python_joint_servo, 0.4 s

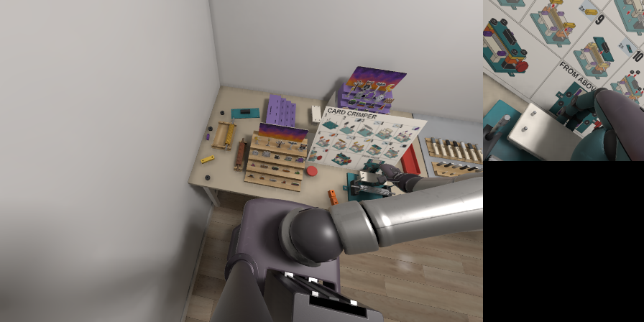R joints 69 66 13 87 64 23 -125, 418 -402 61, -1 -1 -100, 100 1 -1, 47, tips 16 15 124, 24 77 125, 6 77 126, -10 43 56, -22 42 51. Torso joints 868. Base. Camera 1 163 882, 42 8 -90, 19 -98 0
arm.servo_j([1.200, 1.158, 0.226, 1.514, 1.123, 0.409, -2.180])
arm.gripper.move(0.047)
arm.move_thumb(0.016, 0.015, 0.124)
arm.move_index(0.024, 0.077, 0.125)
arm.move_middle(0.006, 0.077, 0.126)
arm.move_ring(-0.010, 0.043, 0.056)
arm.move_little(-0.022, 0.042, 0.051)
torso.move(0.868)
base.move(0.000, 0.000, 0.000)

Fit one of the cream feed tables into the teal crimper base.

arm.servo_j([1.198, 1.160, 0.224, 1.513, 1.122, 0.408, -2.178])
arm.gripper.move(0.058)
arm.move_thumb(0.016, 0.010, 0.124)
arm.move_index(0.024, 0.082, 0.125)
arm.move_middle(0.006, 0.084, 0.126)
arm.move_ring(-0.010, 0.042, 0.060)
arm.move_little(-0.022, 0.041, 0.055)
